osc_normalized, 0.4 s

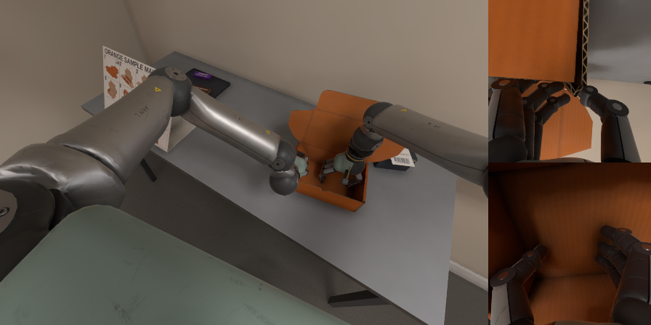R 623 -121 20, 0 1 -100, -1 100 1, 68, tips 0 -40 144, 23 48 146, 0 46 146, -23 44 146. L 604 51 83, 81 0 -58, -1 100 -1, 11, tips 0 13 145, 23 -30 146, 0 -15 146, -23 -5 145. Base. Head 24 54. Camera 117 31 690, 53 24 -81, 41 -91 0

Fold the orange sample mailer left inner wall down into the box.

[0.000, 0.000, 0.000, 0.000, 0.000, 0.000, -0.13, 0.000, 0.000, 0.000, 0.000, 0.000, 0.000, 0.000, 0.000, 0.000, 0.000, 0.000, 0.000, 0.001, 0.004, 0.001, 0.000, 0.000, 0.000, 1.00, 0.000, 0.004, 0.002, 0.000, -0.003, 0.002, 0.000, 0.021, -0.008, 0.000, 0.006, 0.003, 0.000, 0.000, 0.000, 0.000, 0.000]
